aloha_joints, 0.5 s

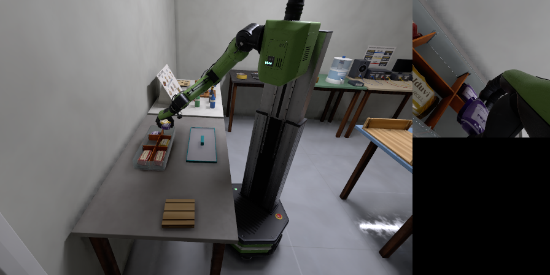R joints -19 45 99 -74 60, 318 -515 840, -27 -23 -93, 66 -76 0, 48, tips 16 15 124, 24 78 125, 6 77 125, -10 43 56. Torso joints 805. Base. Camera 968 371 1433, -65 -55 -53, -67 74 5
[-0.338, 0.785, 1.728, -1.297, 1.043, 0.50, 0.016, 0.015, 0.124, 0.024, 0.078, 0.125, 0.006, 0.077, 0.125, -0.010, 0.043, 0.056, 0.805, 0.000, 0.000, 0.000]

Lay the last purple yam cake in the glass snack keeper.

[-0.322, 0.750, 1.653, -1.222, 1.027, 0.34, 0.017, 0.027, 0.122, 0.024, 0.072, 0.124, 0.006, 0.071, 0.124, -0.010, 0.042, 0.056, 0.805, 0.000, 0.000, 0.000]
